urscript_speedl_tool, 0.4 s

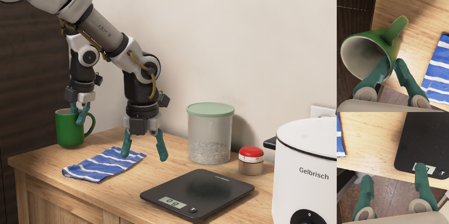R -50 365 1012, 2 100 9, 97 0 -24, 72. L -251 379 1336, -16 98 13, 76 21 -62, 3. Camera 468, 0 26 97, 100 -1 0

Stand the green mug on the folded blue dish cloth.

speedl(in_tool([0.000, 0.000, 0.000, 0.00, 0.00, 0.00]), a=5) # right
rq_move(0) # right
speedl(in_tool([-0.008, 0.017, -0.056, 0.00, 0.00, 0.00]), a=5) # left
rq_move(255) # left
